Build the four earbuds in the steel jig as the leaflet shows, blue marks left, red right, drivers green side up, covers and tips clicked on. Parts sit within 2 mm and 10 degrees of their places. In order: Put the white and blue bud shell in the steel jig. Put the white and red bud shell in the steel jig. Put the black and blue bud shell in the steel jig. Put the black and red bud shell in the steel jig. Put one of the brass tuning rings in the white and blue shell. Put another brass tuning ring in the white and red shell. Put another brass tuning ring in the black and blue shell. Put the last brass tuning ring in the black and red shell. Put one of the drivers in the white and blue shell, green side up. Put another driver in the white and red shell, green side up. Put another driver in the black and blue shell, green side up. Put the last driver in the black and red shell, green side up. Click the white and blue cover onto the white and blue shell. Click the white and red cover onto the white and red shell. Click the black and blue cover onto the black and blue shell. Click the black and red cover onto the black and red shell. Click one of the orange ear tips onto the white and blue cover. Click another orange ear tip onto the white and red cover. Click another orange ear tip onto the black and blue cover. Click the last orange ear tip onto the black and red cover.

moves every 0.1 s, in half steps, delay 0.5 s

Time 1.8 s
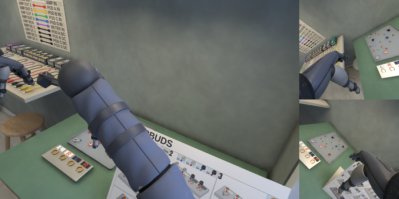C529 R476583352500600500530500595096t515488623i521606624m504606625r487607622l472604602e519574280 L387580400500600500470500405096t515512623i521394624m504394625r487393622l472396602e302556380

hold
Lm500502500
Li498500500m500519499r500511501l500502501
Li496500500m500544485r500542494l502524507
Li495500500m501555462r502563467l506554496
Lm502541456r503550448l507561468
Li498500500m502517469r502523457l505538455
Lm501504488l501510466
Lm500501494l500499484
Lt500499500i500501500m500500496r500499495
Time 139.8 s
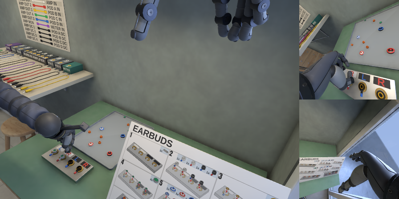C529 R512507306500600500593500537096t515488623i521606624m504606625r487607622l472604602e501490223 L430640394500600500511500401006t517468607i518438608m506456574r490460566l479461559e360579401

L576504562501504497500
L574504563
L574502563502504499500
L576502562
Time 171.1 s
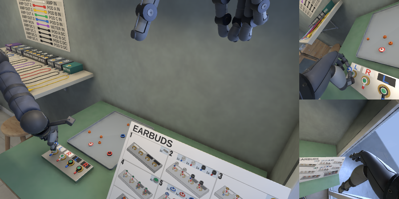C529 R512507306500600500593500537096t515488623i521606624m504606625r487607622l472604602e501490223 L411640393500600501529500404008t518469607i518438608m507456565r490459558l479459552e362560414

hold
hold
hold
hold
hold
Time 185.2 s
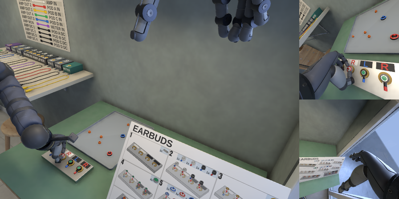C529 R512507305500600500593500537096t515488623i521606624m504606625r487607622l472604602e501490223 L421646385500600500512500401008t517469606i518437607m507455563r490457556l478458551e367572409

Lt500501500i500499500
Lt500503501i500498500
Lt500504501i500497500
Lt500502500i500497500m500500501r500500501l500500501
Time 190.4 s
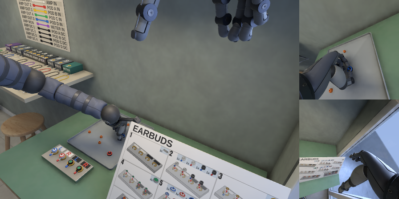C529 R512507306500600500593500537096t515488623i521606624m504606625r487607622l472604602e501490223 L475651426500600500486500401007t517470607i518438609m506457574r490460566l478461560e396576409

hold
Li501505498m500500497r500499498l500499498
hold
hold
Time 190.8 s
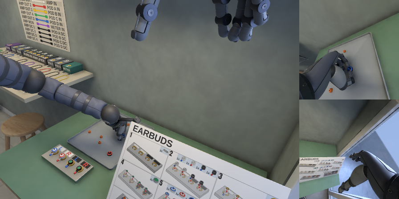C529 R512507306500600500593500537096t515488623i521606624m504606625r487607622l472604602e501490223 L475651426500600500486500401007t518469607i518438608m506457570r490460561l479461555e396576409

L500486500m500499499r499499499l500499499
L499472498
L491458489e488478516
L477452478
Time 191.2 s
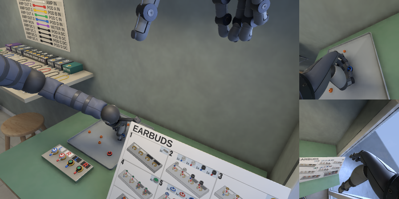C529 R512507306500600500593500537096t515488623i521606624m504606625r487607622l472604602e501490223 L475651426500600500486500401007t518469607i518438608m506457566r490460559l479460553e396576409

L459458457
L442472438
L433484429
L431492428
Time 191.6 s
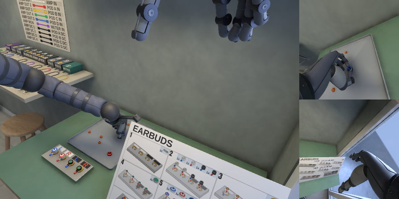C529 R513507306500600500593500537096t515488623i521606624m504606625r487607622l472604602e501490223 L475646425500600500486500401007t518469607i518438608m506456565r490459558l478459552e394574411

L432496425
L432496425e470496500
L432494427e474496501
L432494427
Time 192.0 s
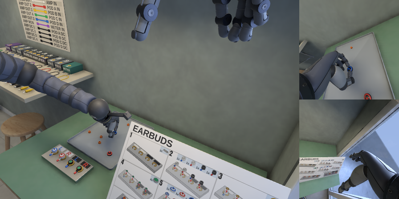C529 R512507306500600500593500537096t515488623i521606624m504606625r487607622l472604602e501490223 L463639413500600500486500401007t518469607i518438608m506456565r490459558l478459552e385570413

L432496427
L433498429
L442504438
L455510452
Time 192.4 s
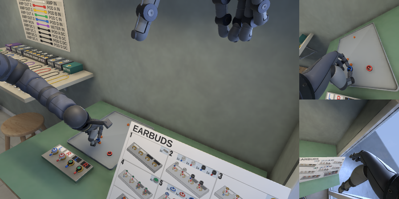C529 R512507306500600500593500537096t515488623i521606624m504606625r487607622l472604602e501490223 L449638397500600500486500401007t518469607i518438608m506456565r490459558l478459552e378570413

L474518472
L490522487
L497518497
L500510500
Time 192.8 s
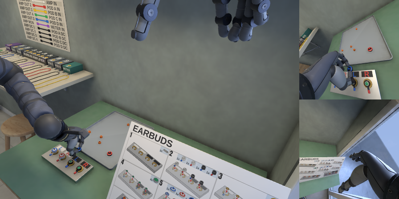C529 R512507306500600500593500537096t515488623i521606624m504606625r487607622l472604602e501490223 L436637384500600500486500401007t518469607i518438608m506456565r490459558l478459552e374572411

hold
L500500500
hold
hold
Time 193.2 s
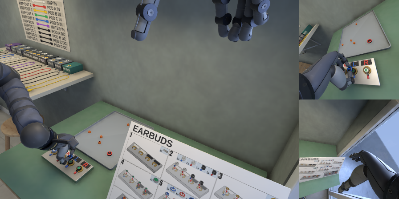C529 R512507306500600500593500537096t515488623i521606624m504606625r487607622l472604602e501490223 L431641379500600500486500401007t518469607i518438608m506456565r490459558l478459552e372575408

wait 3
L500506500
L500514500e506502499
L499514498
L500510500
L500508500
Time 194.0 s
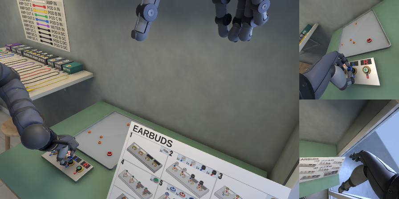C529 R512507306500600500593500537096t515488623i521606624m504606625r487607622l472604602e501490223 L431642379500600500486500401007t518469607i518438608m506456565r490459558l478459552e372575408

hold
L499502498
L499502498
hold
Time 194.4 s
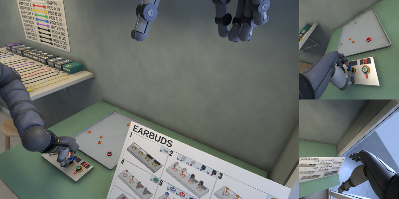C529 R512507306500600500593500537096t515488623i521606624m504606625r487607622l472604602e501490223 L431644379500600500486500401007t518469607i518438608m506456565r490459558l478459552e372576408

hold
hold
L500500500t501494498i501508496r500499500
Lt501490496i502511494
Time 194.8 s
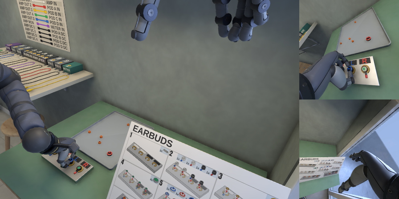C529 R512507306500600500593500537096t515488623i521606624m504606625r487607622l472604602e501490223 L431645379500600500486500401007t518469607i518438608m506456565r490459558l478459552e372576408

L500502500t501489495i502512493m500499499r500499499
L500504500t501488495l500499499
L500506500i502512494m500499498r500499498
L500508500t501488494m500500499
L498510501
L498514501
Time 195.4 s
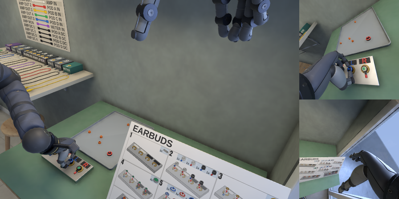C529 R512507306500600500593500537096t515488623i521606624m504606625r487607622l472604602e501490223 L431645379500600500486500401007t518469607i519438608m506456565r490458558l478459552e372576408

L498516501
L498516501
hold
hold
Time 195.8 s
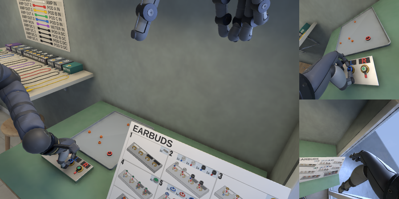C529 R512506306500600500593500537096t515488623i521606624m504606625r487607622l472604602e501490223 L431646379500600500486500401008t518469607i519438608m506455563r490457556l478458551e372576407

L500508500
L500502500
L500500500
hold
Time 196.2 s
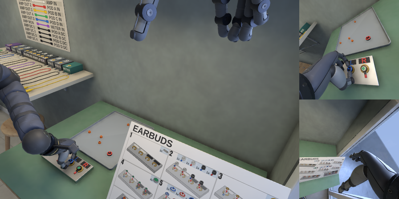C529 R512507305500600500593500537096t515488623i521606624m504606625r487607622l472604602e501490223 L431646379501600500486500401008t517469606i519438608m506455563r490457556l478458551e372576407

hold
L500502500500504500500
L500502500500506500500
L500502500500508500500
L500502500500508500500
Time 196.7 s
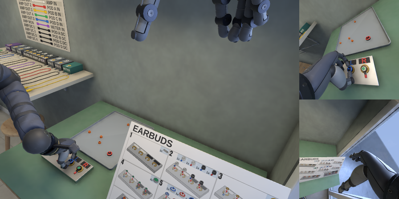C529 R512507306500600500593500537096t515488623i521606624m504606625r487607622l472604602e501490223 L431646379500600500486500401008t517469607i519438608m506455563r490457556l478458551e372576407

L500502500500506500500
hold
hold
Lt501494498i500507497
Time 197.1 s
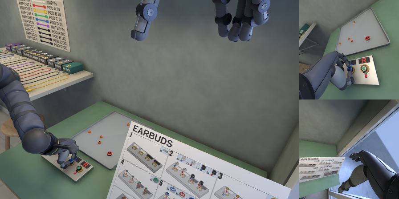C529 R512506306500600500593500537096t515488623i521606624m504606625r487607622l472604602e501490223 L431646379500600500484500401008t517469607i519438608m506455563r490457556l478458551e372576408

L500500500t501500500i500501500
Lt500502500i500498500
Lt500504501i501497500
Lt499504500i500496500
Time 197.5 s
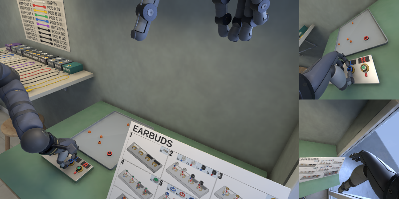C529 R512507306500600500593500537096t515488623i521606624m504606625r487607622l472604602e501490223 L431646379500600500480500402008t517469607i519438608m506455563r490457556l478458551e372575408

Lt500501500m500501503r500501502l500501501
Lt500500499i499498499m500501507r500500504l501502505
Lm500502507r500501503l500501503
L500496500i498500500m500500506r500502506l501501505
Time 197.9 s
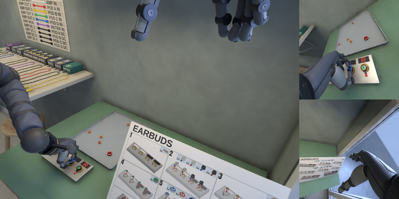C529 R512507306500600500593500537096t515488623i521606624m504606625r487607622l472604602e501490223 L431646379500600500480500402009t517470607i519437608m506455563r490457556l478458551e372575408

L500484500i499500500m500500504l501501504
L503472503500502500500m500500503r500500503
L520464511500512500500m500500502r500500502l500500502
L539464520500520500500r500500502
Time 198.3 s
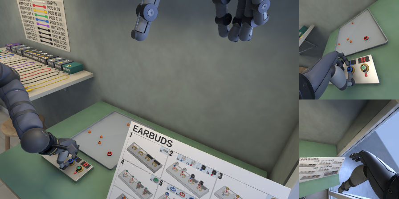C529 R512507306500600500593500537096t515488623i521606624m504606625r487607622l472604602e501490223 L431646379500600500480500402013t517473607i519434608m506456566r490458558l478459553e372575408

L554480528500528500500l500500501e516470521
L566496534500534500500e518472520
L567506536500536500500e516476517
L566510534500538500500
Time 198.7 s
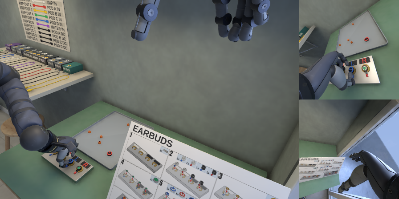C529 R512507306500600500593500537096t515488623i521606624m504606625r487607622l472604602e501490223 L432643379500600500479500402013t517473606i517434608m506457573r490460564l479461558e371574409

L564512535499538498500
L564512535499536498500
L560514532500532500500
L556516527501526497500
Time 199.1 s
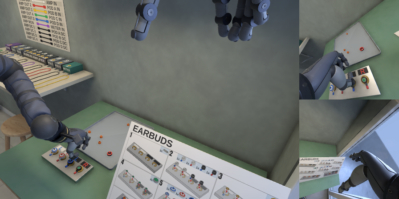C529 R512507306500600500593500537096t515488623i521606624m504606625r487607622l472604602e501490223 L442638385500600500461500408013t517473606i518434608m506456574r490460566l478461559e375568413

L540518521501518497500
L523518512500510500500
L509512505500504500500
L503508501
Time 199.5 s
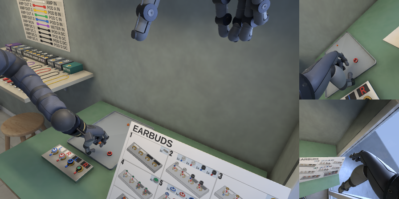C529 R512507306500600500593500537096t515488623i521606624m504606625r487607622l472604602e501490223 L458641393500600500435500424013t517473606i518434608m506456574r490460566l478461559e379565416

hold
hold
hold
hold
